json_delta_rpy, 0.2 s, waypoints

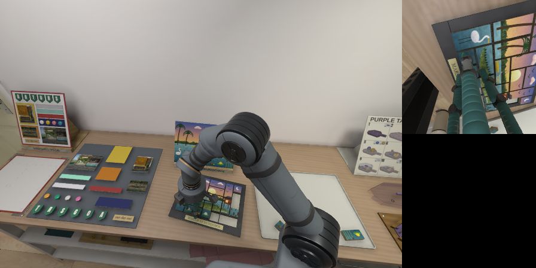R 366 248 35, 0 -1 -100, 93 36 -1, 47. Base. Camera 23 178 777, 73 8 -67, 11 -99 0

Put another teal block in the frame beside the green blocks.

{"arm": {"position": {"x": 0.0, "y": 0.0, "z": 7.0}, "rotation": {"roll": 0.0, "pitch": 0.0, "yaw": -0.5}, "grip": 0.43}}
